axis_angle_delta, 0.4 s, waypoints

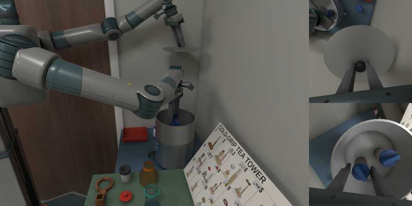R 704 -186 183, 0 0 -100, -84 -55 0, 59. L 843 -23 559, 40 -2 -92, 5 100 0, 29. Base. Camera 196 -942 659, 42 82 -39, 89 -46 0

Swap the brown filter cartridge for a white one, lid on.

right position: 0.0 -0.1 0.0; rotation: -0.08 -0.16 -0.98 0.3; gripper: 3.7
left position: 0.0 0.0 0.1; rotation: 0.14 -0.50 -0.86 0.2; gripper: 0.1
base: 0.0 0.0 0.0
